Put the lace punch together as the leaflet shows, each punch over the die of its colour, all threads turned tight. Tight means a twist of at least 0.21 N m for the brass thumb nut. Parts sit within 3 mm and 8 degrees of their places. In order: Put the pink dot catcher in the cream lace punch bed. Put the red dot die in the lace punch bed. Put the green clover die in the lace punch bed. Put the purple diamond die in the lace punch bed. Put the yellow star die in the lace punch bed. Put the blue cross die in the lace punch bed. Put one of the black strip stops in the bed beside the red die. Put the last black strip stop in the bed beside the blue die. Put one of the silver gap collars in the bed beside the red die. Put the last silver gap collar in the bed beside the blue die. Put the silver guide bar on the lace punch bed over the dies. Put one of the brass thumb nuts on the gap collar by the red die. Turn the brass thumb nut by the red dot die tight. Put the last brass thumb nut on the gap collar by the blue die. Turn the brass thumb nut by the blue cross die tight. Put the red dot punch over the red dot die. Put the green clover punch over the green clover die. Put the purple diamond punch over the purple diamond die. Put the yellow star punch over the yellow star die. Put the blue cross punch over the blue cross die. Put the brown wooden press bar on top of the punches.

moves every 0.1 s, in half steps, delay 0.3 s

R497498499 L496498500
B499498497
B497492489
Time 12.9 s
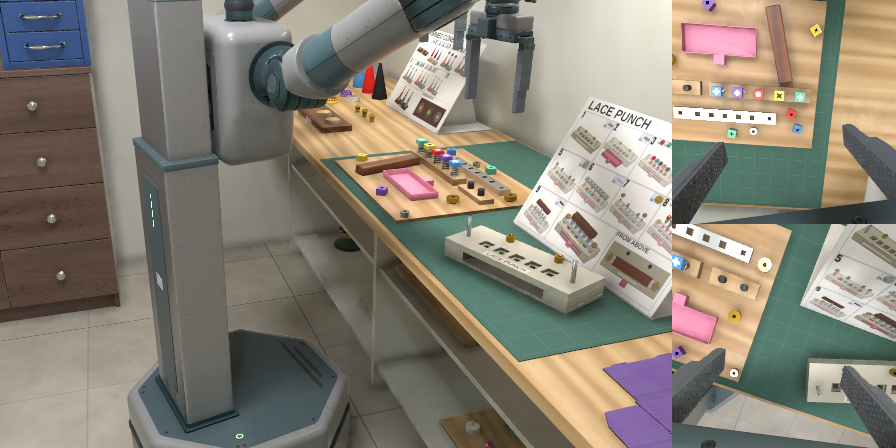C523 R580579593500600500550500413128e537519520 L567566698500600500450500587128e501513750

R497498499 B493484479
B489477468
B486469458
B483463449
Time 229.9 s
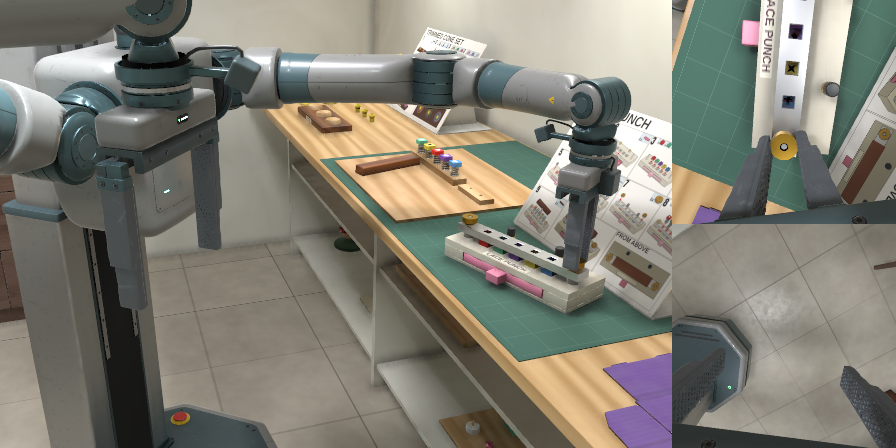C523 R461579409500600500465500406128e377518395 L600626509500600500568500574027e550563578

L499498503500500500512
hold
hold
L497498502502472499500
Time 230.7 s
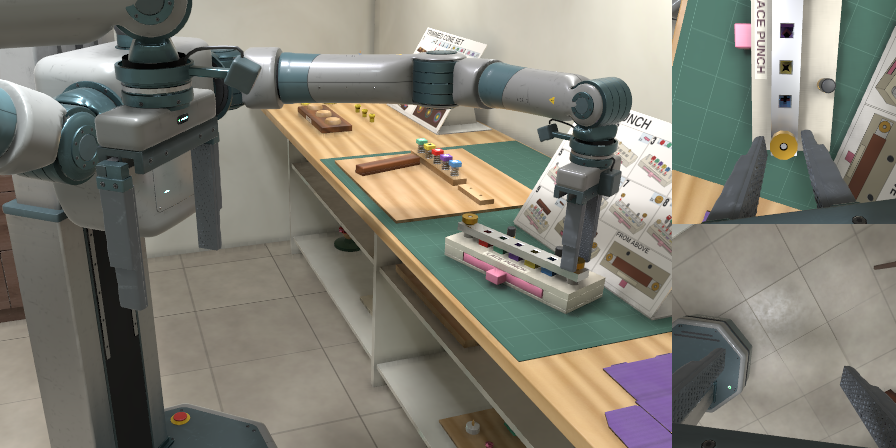C523 R461579409500600500465500406128e377518395 L600626509500600501566500575039e550563578

L498498501500370500500
L497498502500370500500
L497498502500370500500
L498498504499370498500
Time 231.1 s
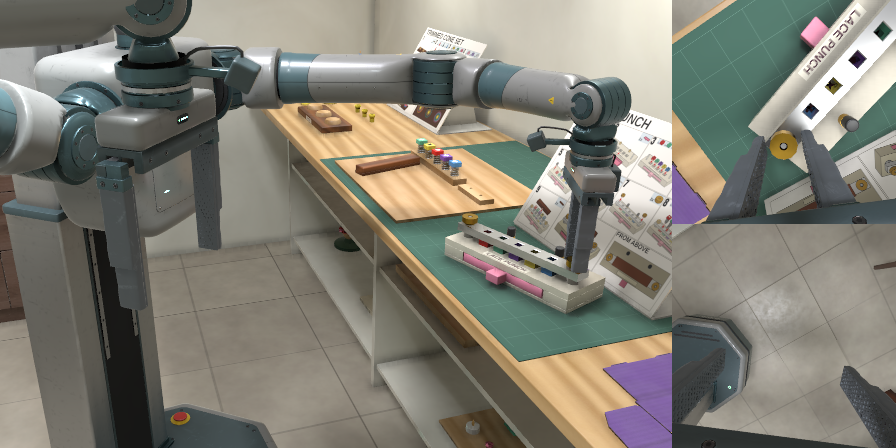C523 R461579409500600500465500406128e377518395 L600626509500600501499499600039e550563578

L499498503499370498500
L499498503499370498500
L499498503499370498500
L498498504500370500500
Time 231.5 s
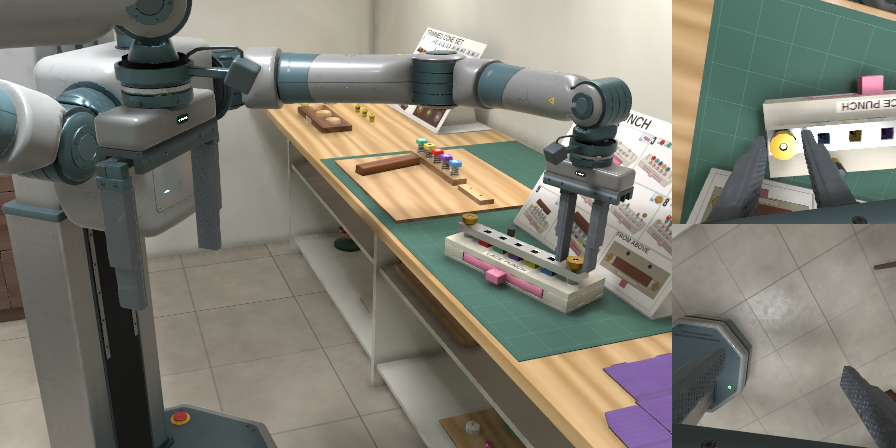C523 R461579409500600500465500406128e377518395 L600626509500600501428500570039e549563578

L498498504500370500500
L497498502499370498500
L498498501499370498500
L499498503499370498500
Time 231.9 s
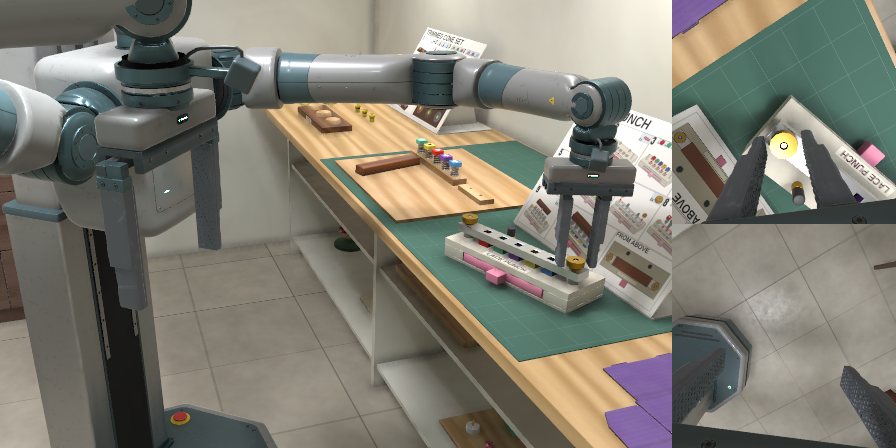C523 R461579409500600500465500406128e377518395 L600626509500600501400500498039e550563578

L499498503500370500500
L499498503500370500500
L498498501499370498500
L497498502499370498500
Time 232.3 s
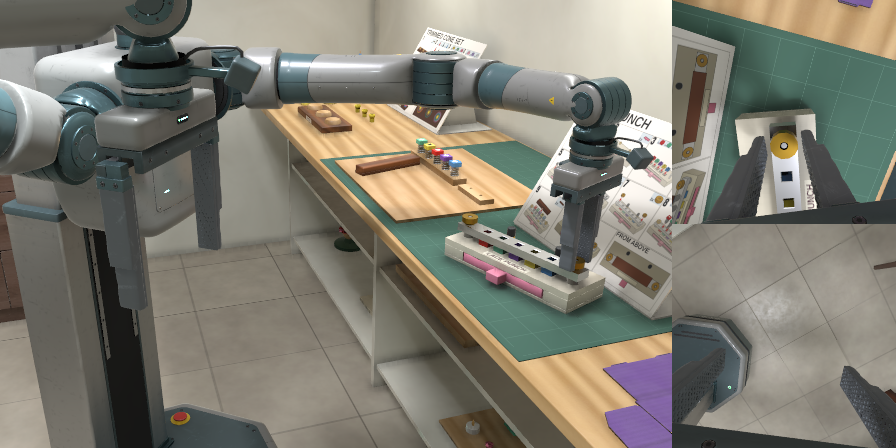C523 R461579409500600500465500406128e377518395 L600626509500600501430501428039e550563578

L498498504499370498500
L498498504500370500500
L499498503500370500500
L498498501500370500500
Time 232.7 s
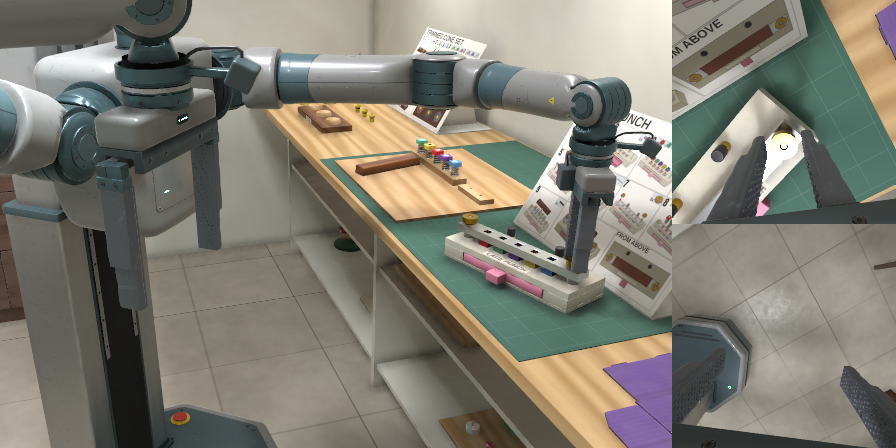C523 R461579409500600500465500406128e377518395 L600626509500600500502500400039e550563578

L498498501500370500500
L498498504500370500500
L498498504500372500500
L498498504500398500500
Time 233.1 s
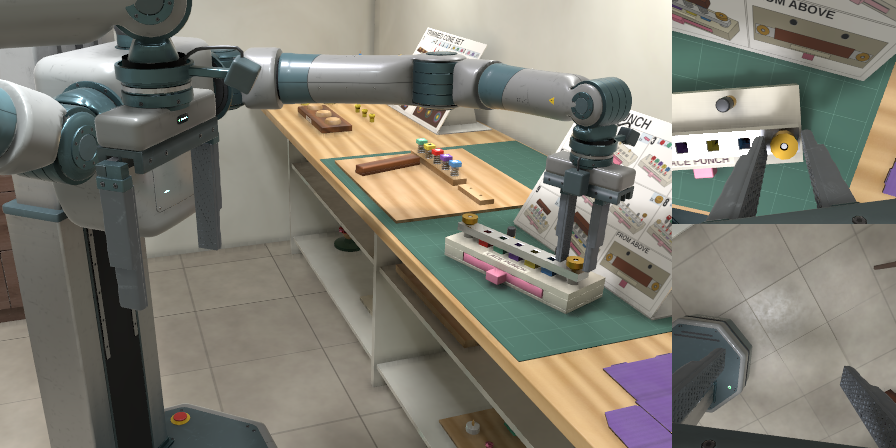C523 R461579409500600500465500406128e377518395 L600626509500600500572500431039e550564578

L499498503500440500500
hold
hold
hold
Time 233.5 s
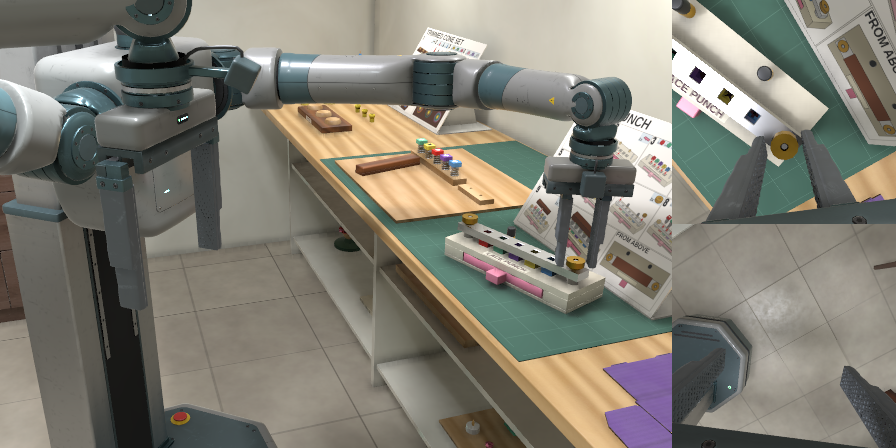C523 R461579409500600500465500406128e377518395 L600626509500600500600500493039e550564578

L497498502500500500461
hold
hold
hold
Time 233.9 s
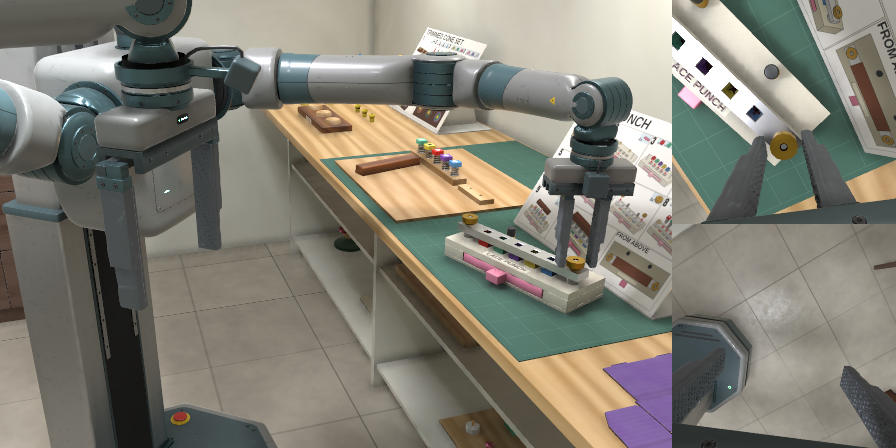C523 R461579409500600500465500406128e377518395 L600626509500600500600500499038e550564578

hold
L498498504500526500500
L498498504500568500500
L498498504500604500500
L497498502500620500500
L497498502500624500500
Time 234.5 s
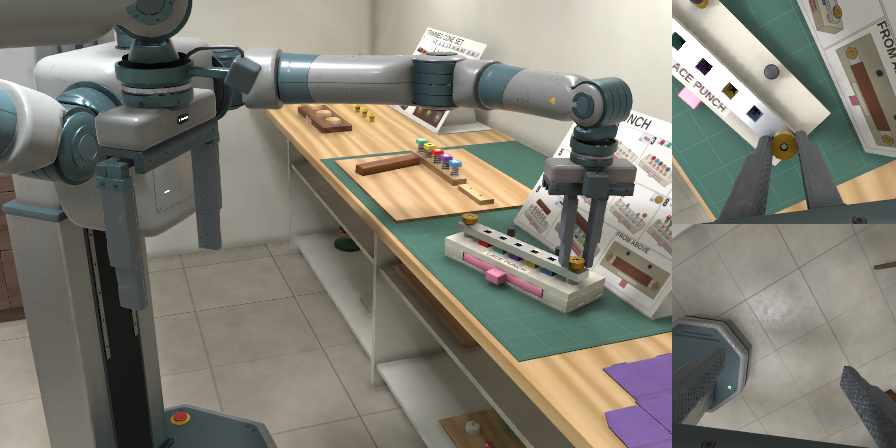C523 R461579409500600500465500406128e377518395 L600626509500600501600500496027e550564578

L497498502500626500500
L497498502500626500500
L497498502500626500500
L497498502500626500500
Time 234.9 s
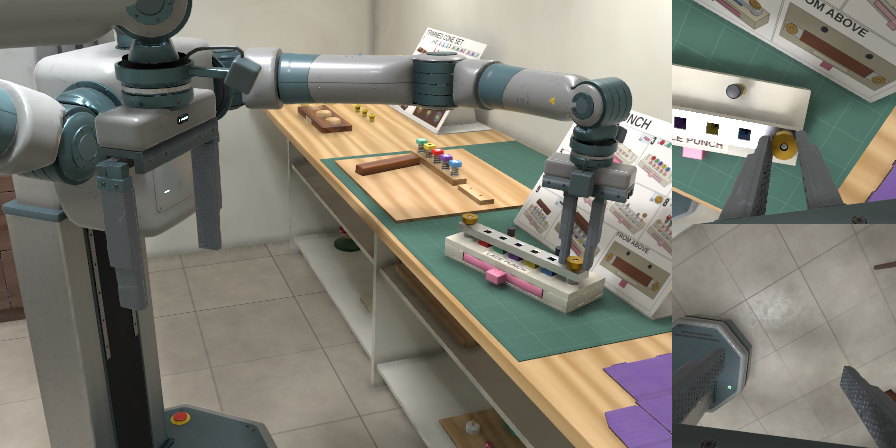C523 R461579409500600500465500406128e377518395 L600626509500600501576500435027e550563578

L498498504501626502500
L498498504501626502500
L498498504501626502500
L498498504501626502500
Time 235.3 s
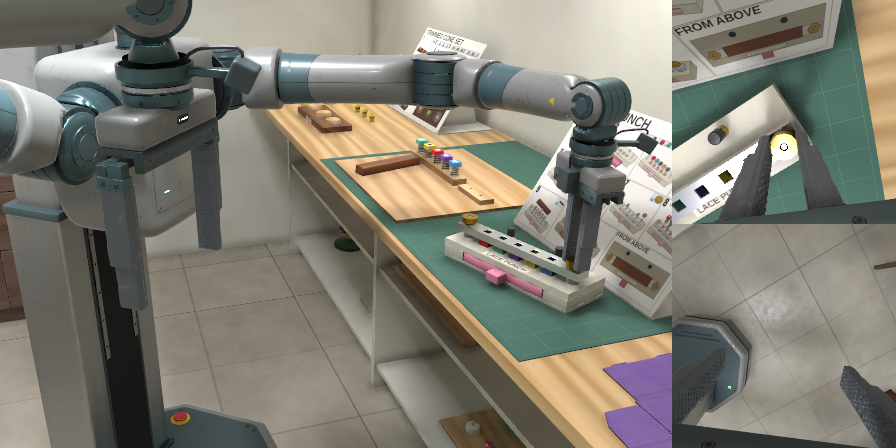C523 R461579409500600500465500406128e377518395 L600626509501600500511500401027e550563578

L496498505501624502500
L496498505501624502500
L498498504501626502500
L498498504501626502500
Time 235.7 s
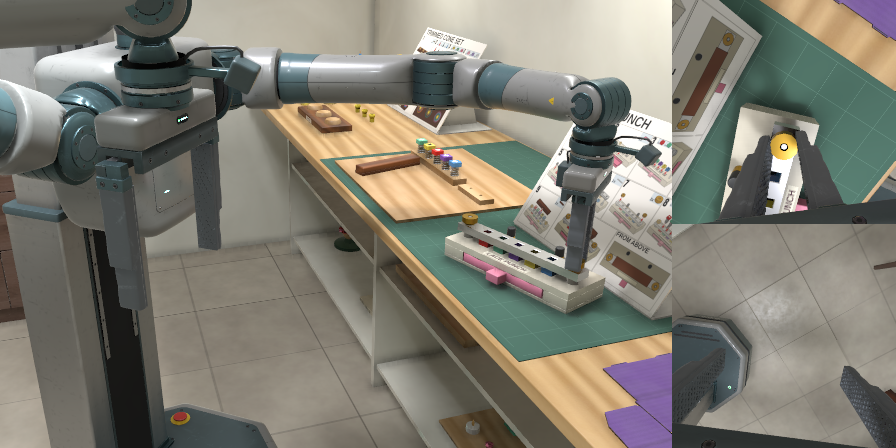C523 R461579409500600500465500406128e377518395 L600626509501600500439500421027e550563578

L498498504501626502500
L498498504501626502500
L498498504501626502500
L498498504500606500500
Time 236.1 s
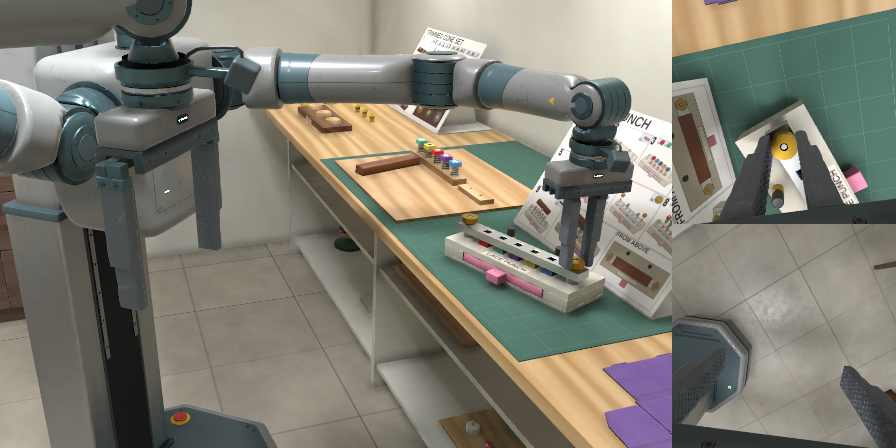C523 R461579409500600500465500406128e377518395 L600626509500600500401500484027e550563578

L498498504500576500500
L499498506500550500500
L499498506500538500500
L498498504500536500500
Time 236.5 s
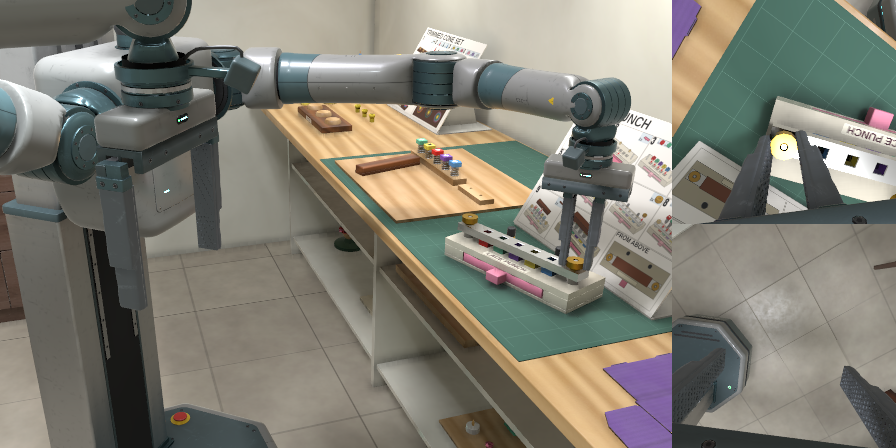C523 R461579409500600500465500406128e377518395 L600626509500600500416500554027e550563578

L498498504501534502500
L498498504501534502500
L498498504500534500500
L498498504500534500500
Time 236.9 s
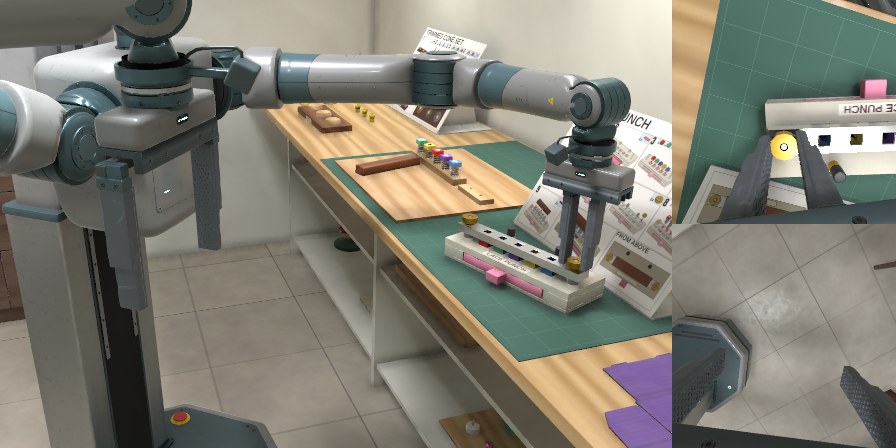C523 R461580409500600500465500406128e377518395 L600626509500600500435500576027e550563578

L499498506500534500500
L499498506500534500500
L498498504502536499500
L498498504502536499500
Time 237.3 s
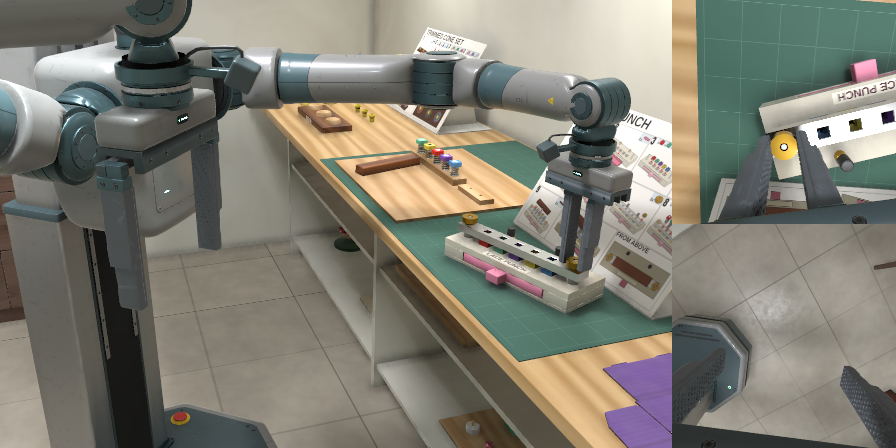C523 R461579409500600500465500406128e377518395 L600626509500600500451500587027e550563578

L499498503500534500500
L499498503501530502500
L499498503501522502500
L499498503500518500500
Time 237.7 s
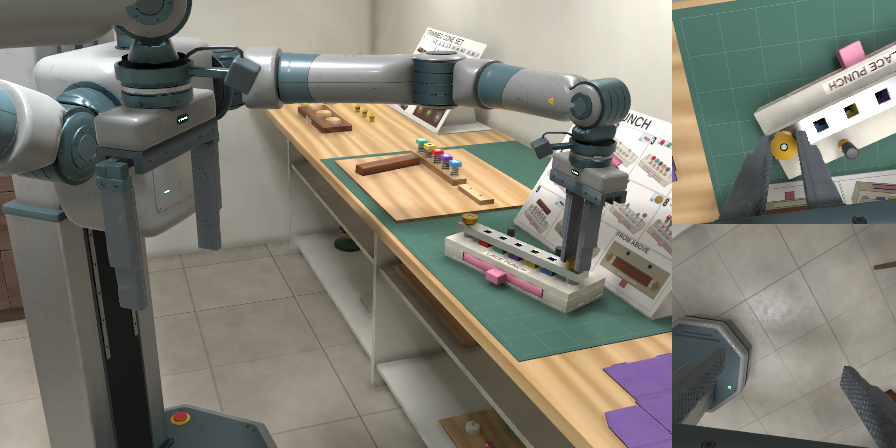C523 R461579409500600500465500406128e377518395 L600626509500600500471500596027e550563578

L499498503500498500500
hold
hold
hold
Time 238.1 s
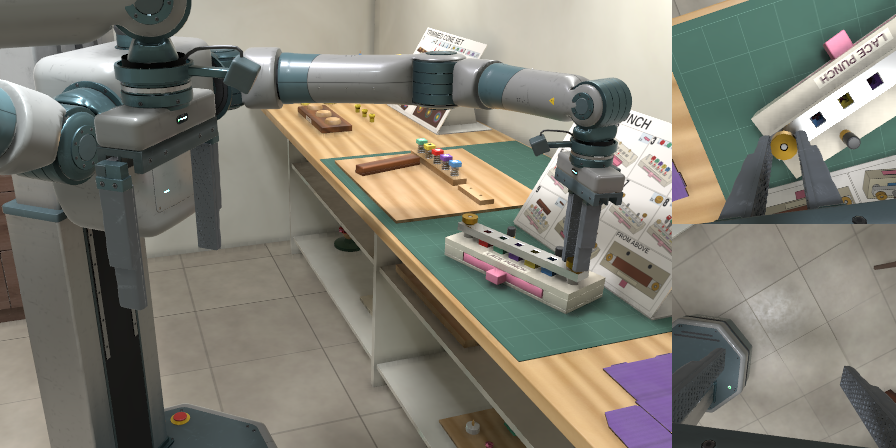C523 R461579409500600500465500406128e377518395 L600626509500600500485500599027e550563578

hold
L499498503500506500500
L499498503499512498500
L499498503499518498500
L499498503500516500500
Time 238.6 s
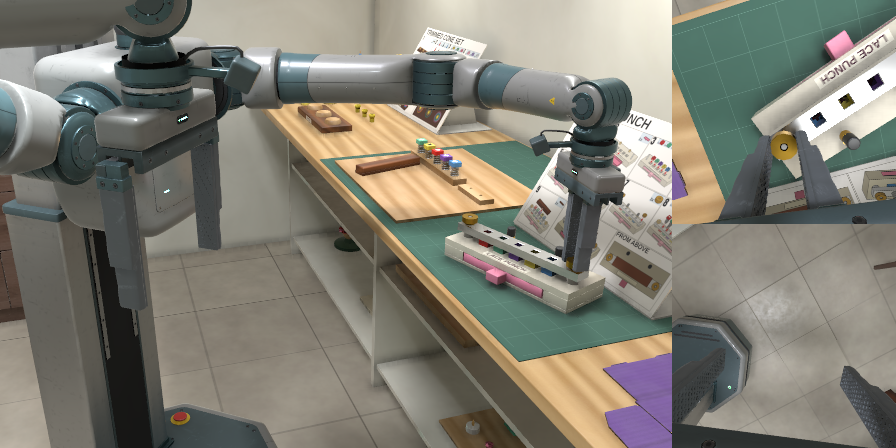C523 R461579409500600500465500406128e377518395 L600626509500600500483500598027e550563578

L499498503500512500500
hold
hold
hold
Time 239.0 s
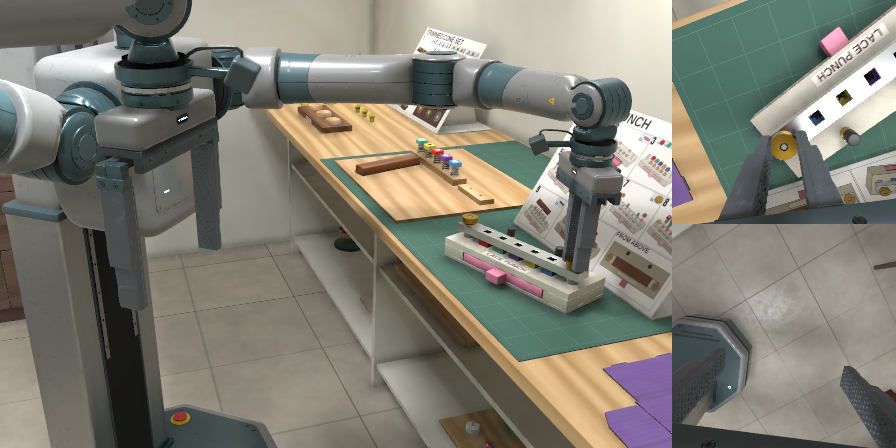C523 R461579409500600500465500406128e377518395 L600626509500600500489500599027e550563578

L499498503500502500513
hold
hold
hold
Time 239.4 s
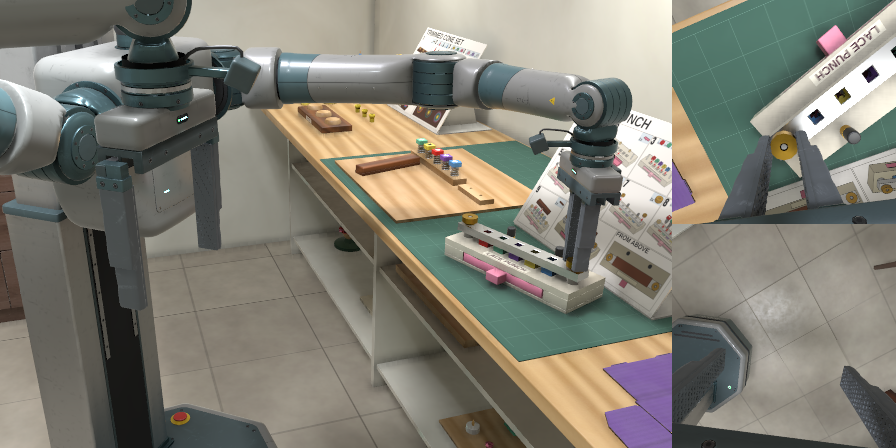C523 R461579409500600500465500406128e377518395 L600626509499600500491500600027e550563578

L497486502
L496464505
L493450526499496498500
L487448558499486498500
L481460594500474500500
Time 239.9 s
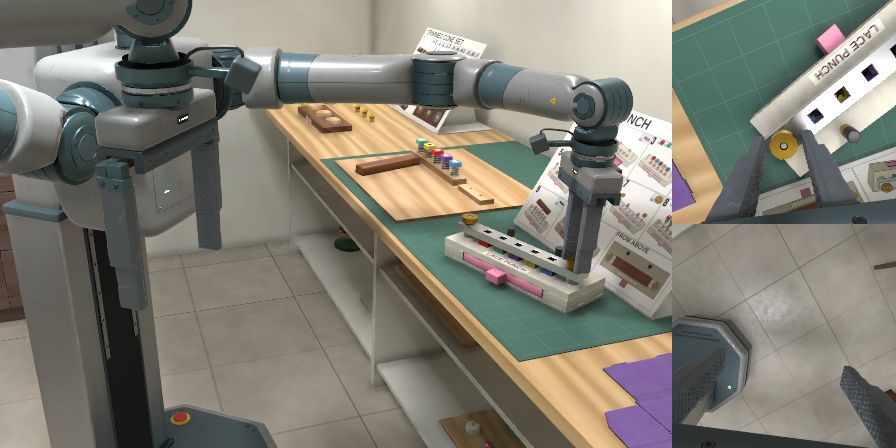C523 R461579409500600500465500406128e377518395 L600626509499600500492500600040e550563577

L477476618498466501500
L474490632498462501500
L473498635498460501500
L472500636501460502500
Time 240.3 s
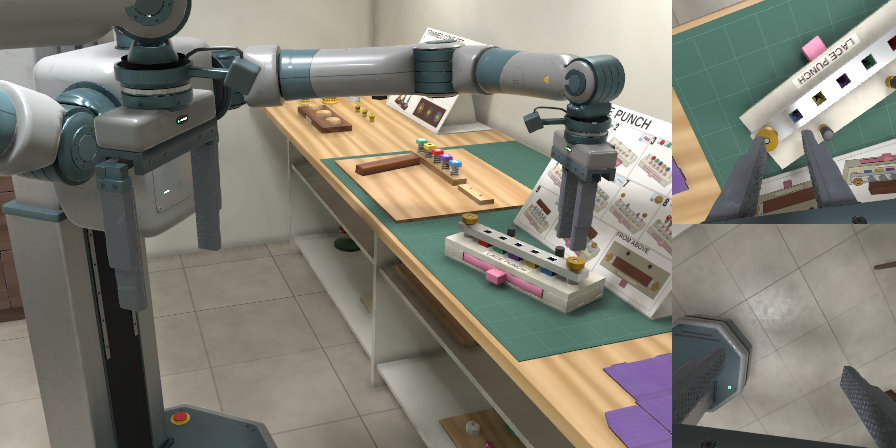C523 R461580409500600500465500406128e377518395 L598618517501600500485500599040e551559588

L472502636501460502500
L472504636501460502500
L473506637499460503500
L473506637499458503500
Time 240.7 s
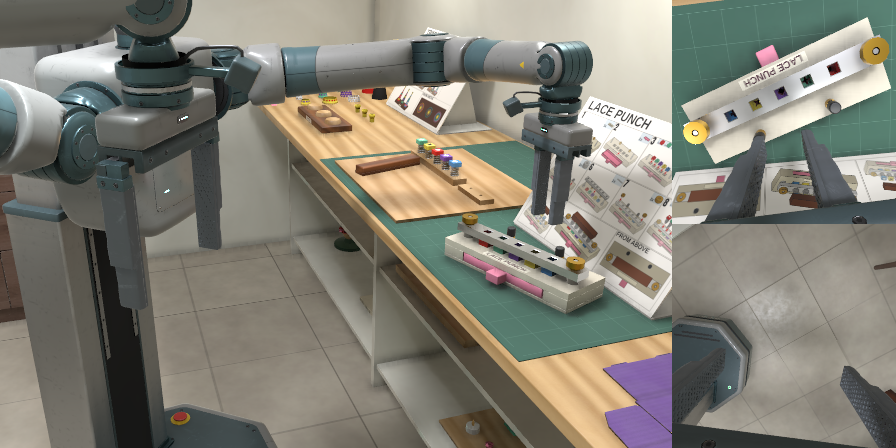C523 R461579409500600500465500406128e377518395 L594617539501600499463501593040e551560613

L473506637499458503500
L472506636501460502500
L472504636501460502500
L472504633501460502500e442500603
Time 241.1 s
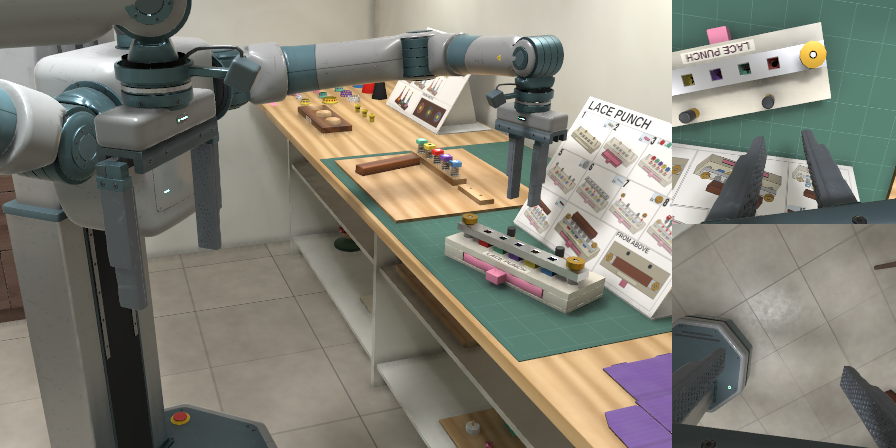C523 R461579409500600500465500406128e377518395 L589618563501600499441501581040e545561635

L472504633501460502500
L472504633501460502500
L473504635500460500500
L473504635500460500500
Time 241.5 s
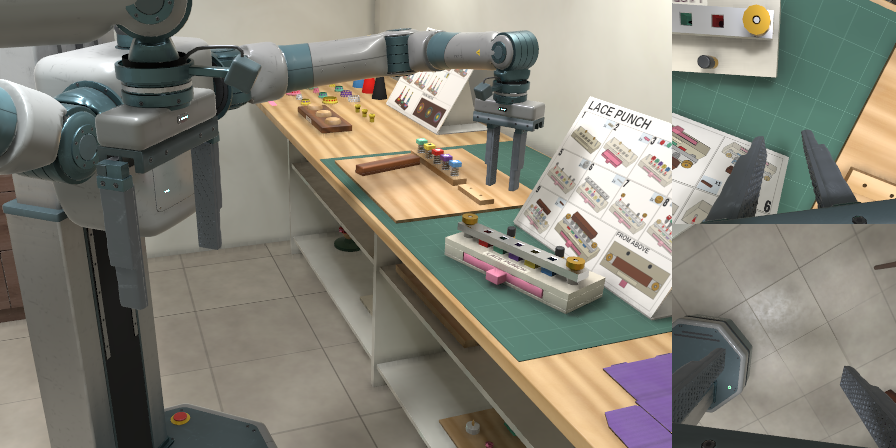C523 R461579409500600500465500406128e377519395 L585619586501600500423501564040e536563655

L473504635500460500500
L473504635501460502500
L472504633501460502500
L472504633501460502500
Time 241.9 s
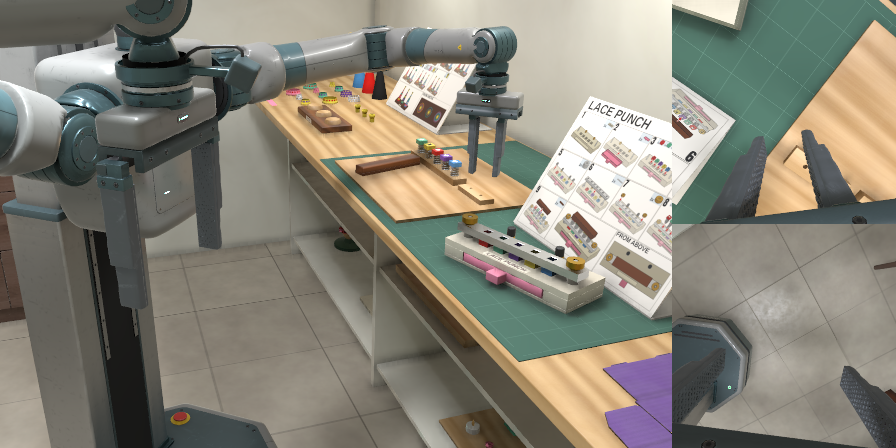C523 R461579409500600500465500406128e377519395 L580620609501600499410501544040e523564672

L472504633500460500500
L473504635500460500500
L472504633500460500500
L472506633502460499500
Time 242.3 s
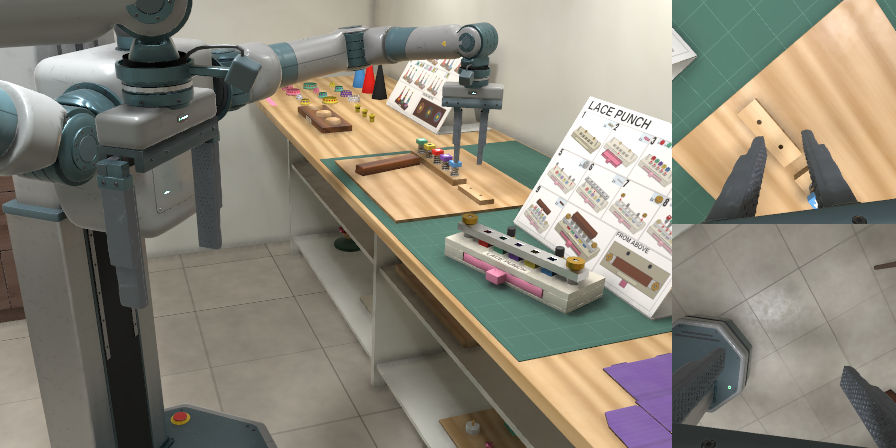C523 R461579409500600500465500406128e377519395 L576621632500600500402500521040e509565685

L472506633502460499500
L474508627502462499500
L474510617501464502500
L478514594501472502500
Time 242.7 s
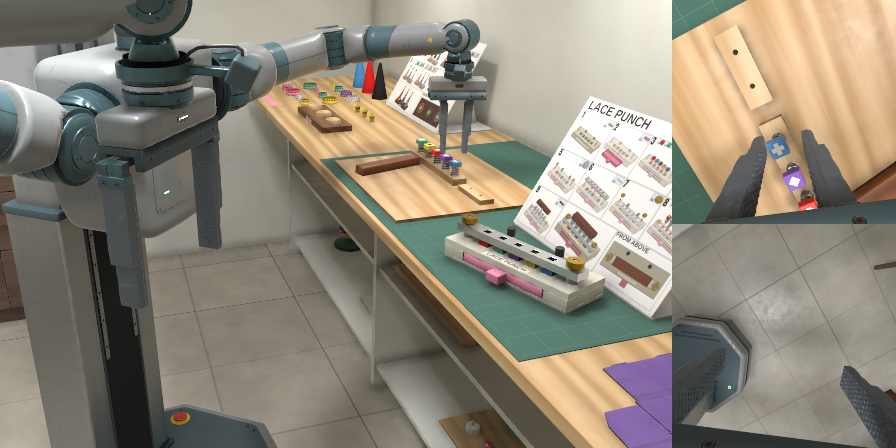C523 R461579409500600500465500406128e377519395 L571622656500600499400500496040e496567694

L485516566503480501500
L493512538502490499500
L494506518
hold
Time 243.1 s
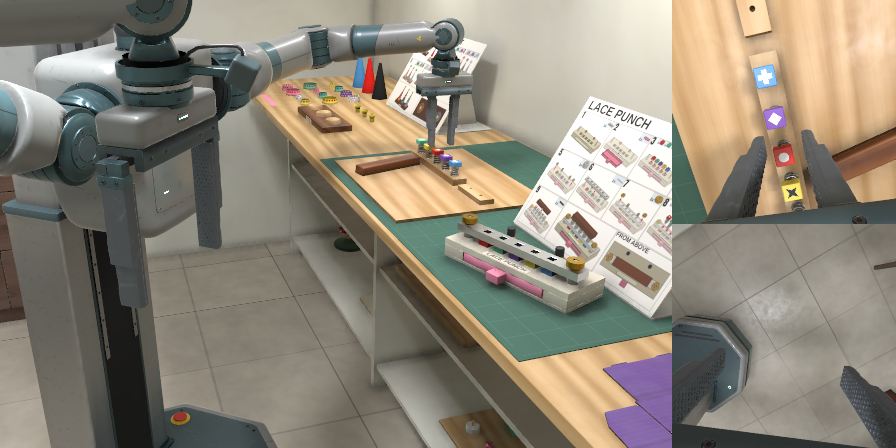C523 R461579409500600500465500406128e377519395 L567624676500600499403500475040e486567698

L497498499
hold
hold
hold
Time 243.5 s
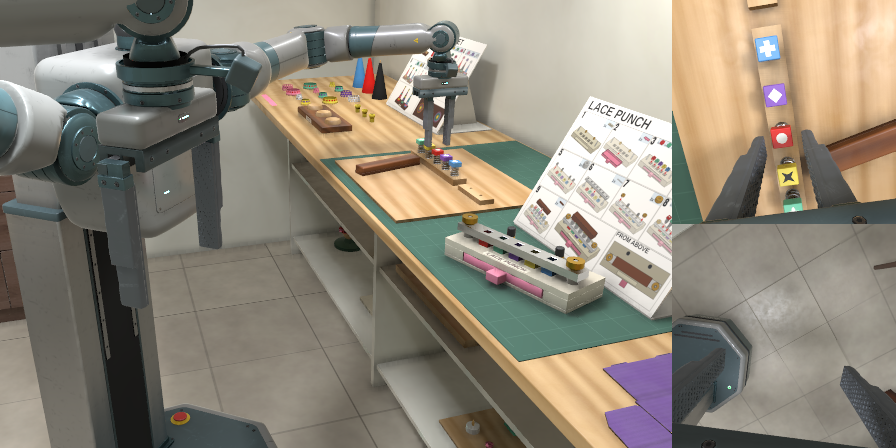C523 R461579409500600500465500406128e377518395 L566626681500600500405500470040e483567699

hold
L498498497
hold
L498498497
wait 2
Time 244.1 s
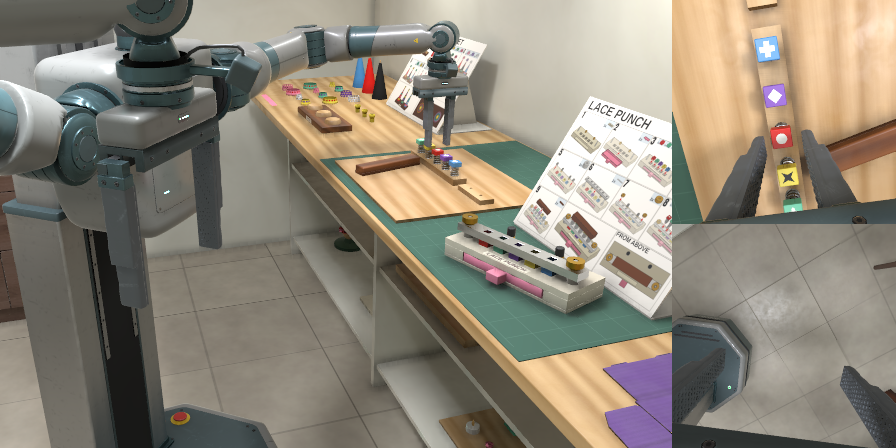C523 R461579409500600500465500406128e377518395 L566626681500600500404500470040e483567699

L500508500500498500500
L503520501
L503526501
L501524502
L500516500
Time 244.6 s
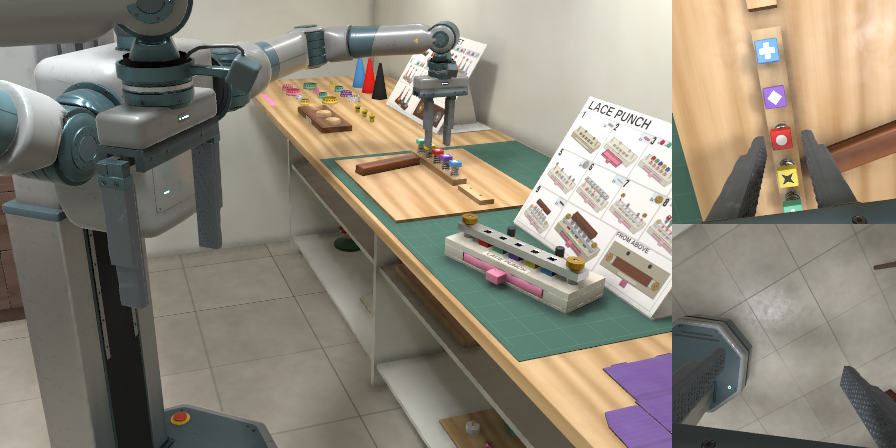C523 R461579409500600500465500406128e377518395 L566626681500600500405500470040e484567699

L497510499
L497506499
hold
hold
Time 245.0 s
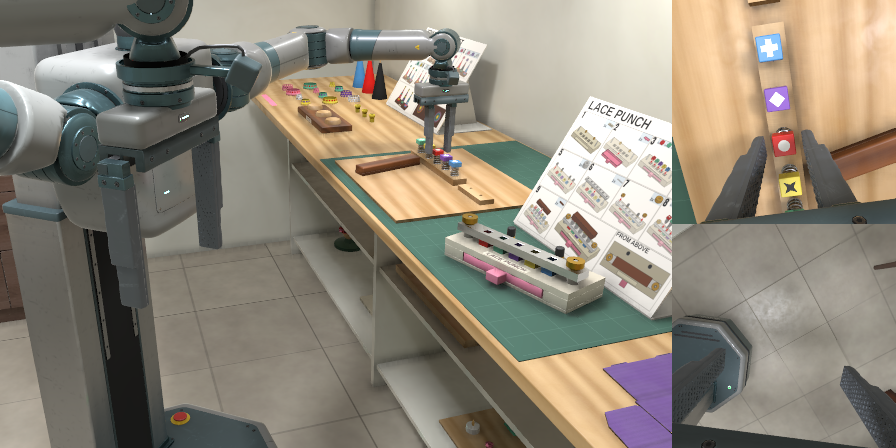C523 R461579409500600500465500406128e377518395 L567631681500600500405500470040e484567699

hold
L499496498500500500460
hold
hold
L498498501
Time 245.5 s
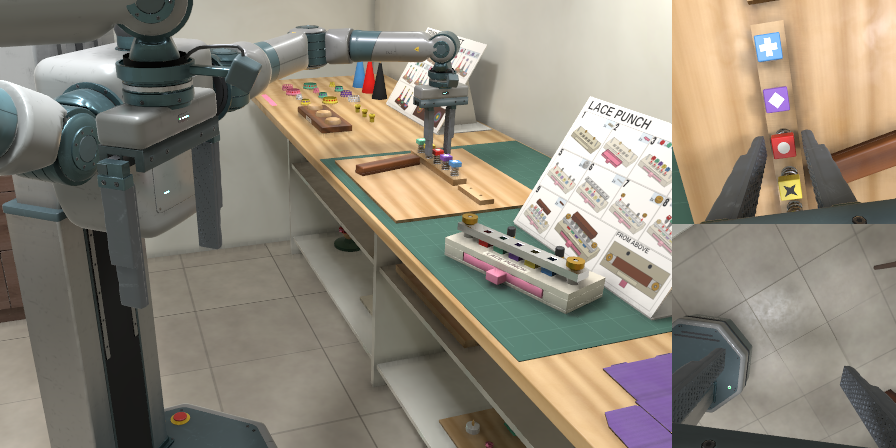C523 R461579409500600500465500406128e377519395 L567632681500600500405500470040e484567699

L498482501
L497456499
L499424487
L498400463500498500500
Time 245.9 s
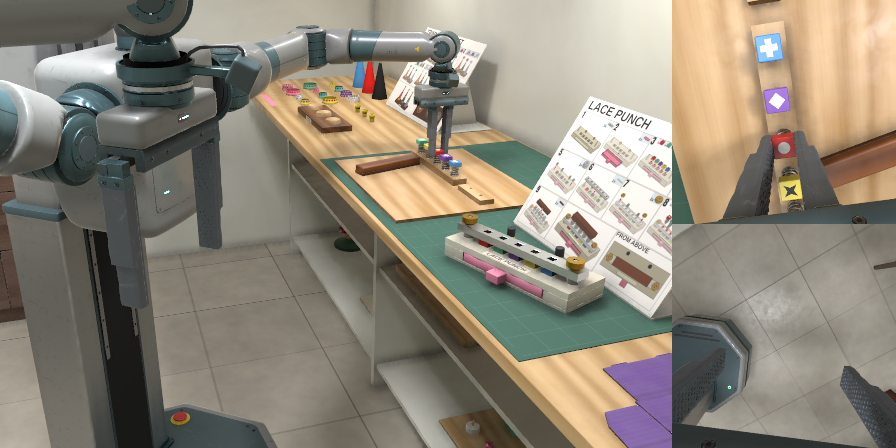C523 R461579409500600500465500406128e377519395 L567632681500600500405500470023e484567699

L501398433501496502500
L502414405501492502500
L502438383501492502500e556488472
L502458371500490500500e556486469
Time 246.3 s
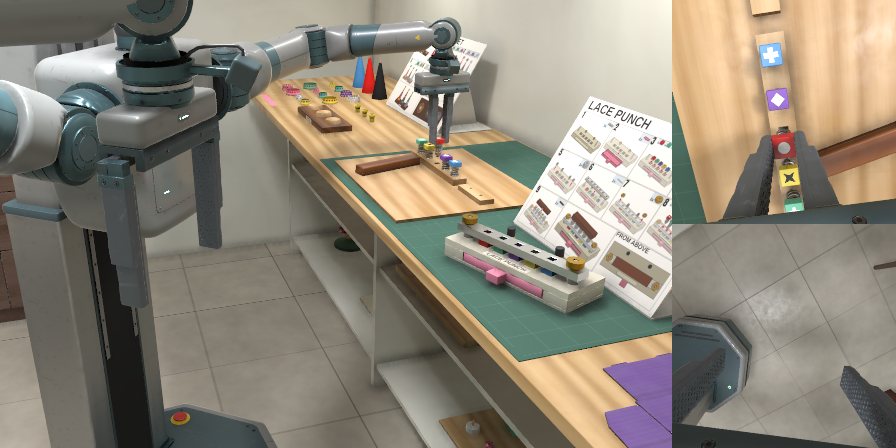C523 R461579409500600500465500406128e377518395 L567622679500600500405500469023e485567699

L503474366500490500500e559486466
L501484362498490501500e564490462
L503490361498492501500e566490459
L503492361498492501500e572486450
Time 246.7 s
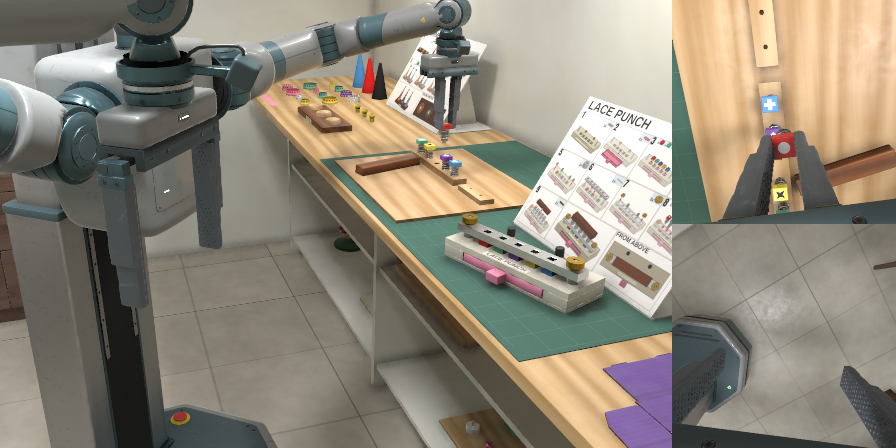C523 R461579409500600500465500406128e377518395 L568609661500600501406500465023e494565695

L503494361500490500500
L503494361499490498500
L503494361497490499500
L503492361497492499500
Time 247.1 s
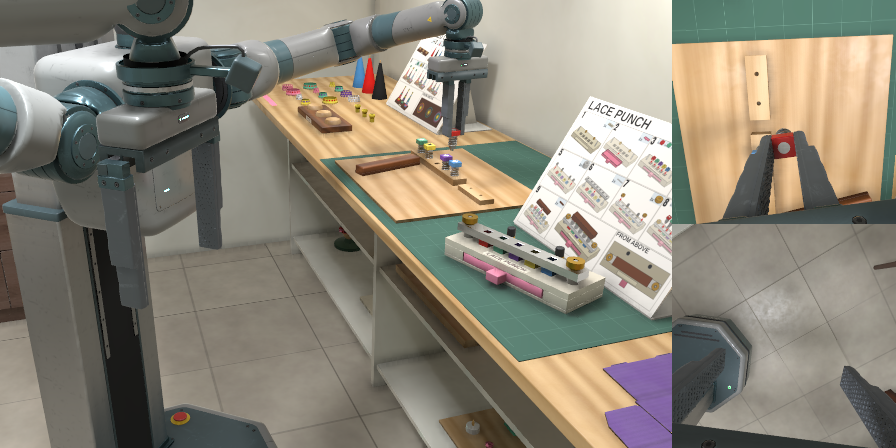C523 R461579409500600500465500406128e377518395 L569608637500600501409500460023e505563688

L501492362498492501500
L501494362500490500500
L501494362500490500500e573486409
L504494363499490498500e571482402
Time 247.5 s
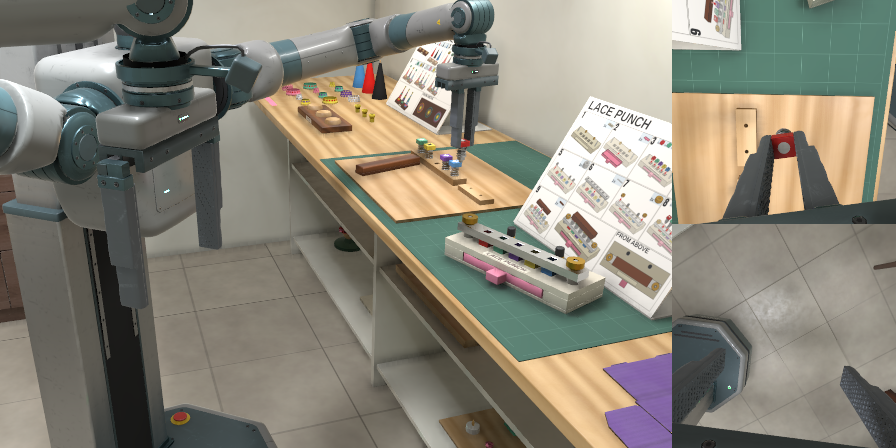C523 R461579409500600500465500406128e377518395 L570607612500600500411500454023e519561676

L504494363499490498500e566480398
L504496363497490499500
L503502361497492499500
L502508364499492498500
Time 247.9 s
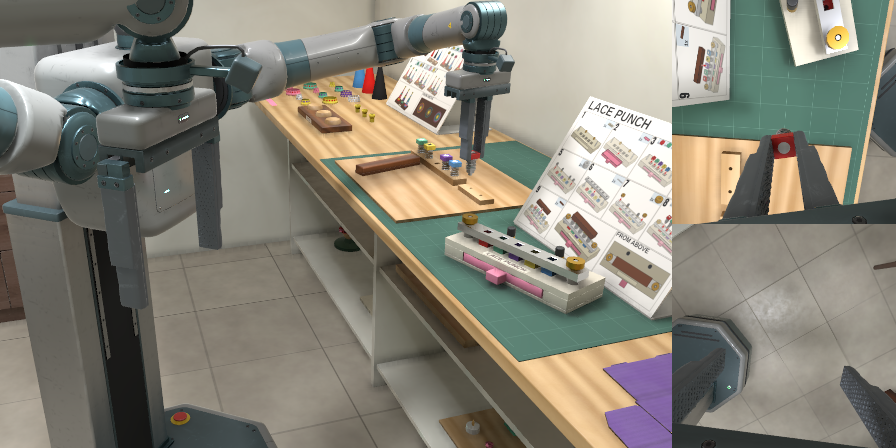C523 R461579409500600500465500406128e377518395 L571606588500600501414500449023e532558661

L503522373499492498500
L501538388499492498500
L500546417498492501500
L500544451
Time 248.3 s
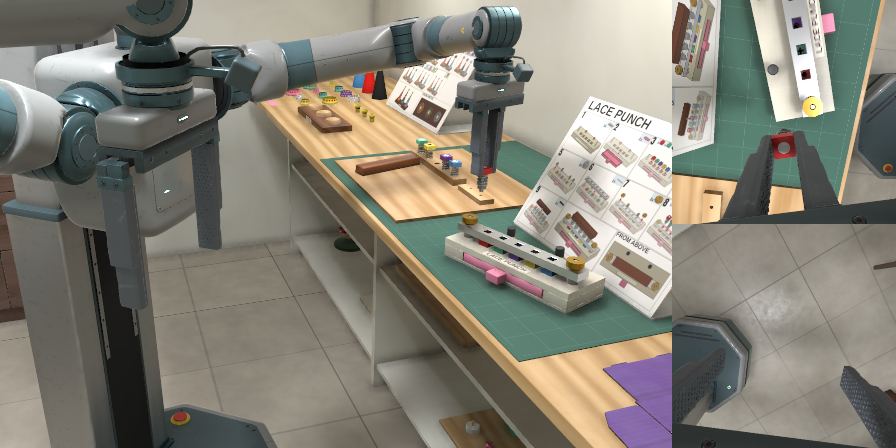C523 R461579409500600500465500406128e377518395 L572606564500600501417500444023e542556642

L501532478
L500516496499500498500
hold
hold
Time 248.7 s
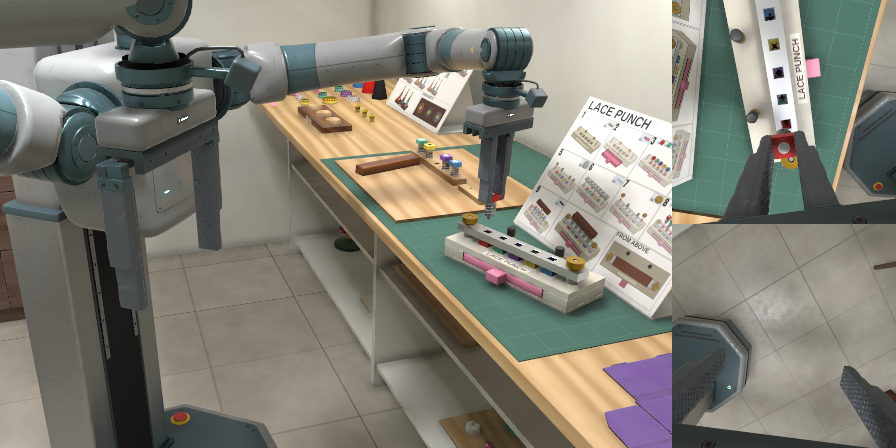C523 R461580409500600500465500406128e377518395 L572614548499600501420500441023e548559628

hold
hold
hold
L499500506
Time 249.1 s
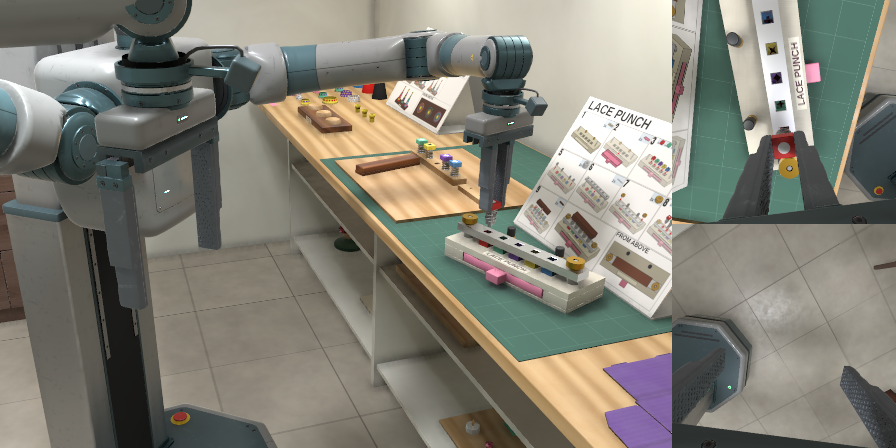C523 R461579409500600500465500406128e377518395 L572616547500600500420500440023e548560627

hold
hold
hold
hold
L498500504
